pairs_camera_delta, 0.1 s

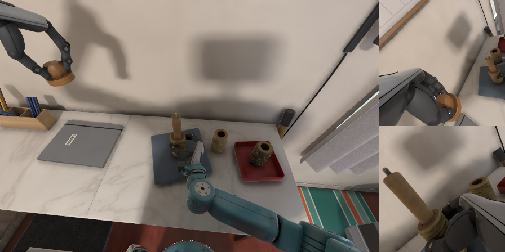R -37 55 583, -70 -34 63, 70 -50 51, 49, tips 16 11 125, 23 74 125, 5 76 125. L -290 -125 340, 0 64 77, -49 67 -56, 26, tips 16 -26 124, 22 -66 125, 5 -69 125. Base. Head 5 50. Camera 582, 0 -64 -77

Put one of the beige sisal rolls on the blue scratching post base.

R: position x=+0 y=+2 z=+2 rotation rx=-0.2 ry=+0.0 rz=+0.1 grip=-15 thumb thumb_x=+5 thumb_y=+42 thumb_z=-12 index index_x=-2 index_y=-27 index_z=-9 middle middle_x=+0 middle_y=-15 middle_z=-4 | L: position x=+0 y=+0 z=+0 grip=-15 thumb thumb_x=+2 thumb_y=-27 thumb_z=-10 index index_x=-1 index_y=+15 index_z=-5 middle middle_x=+1 middle_y=+14 middle_z=-5 | base forward=+0 left=+0 turn_left=+0.0
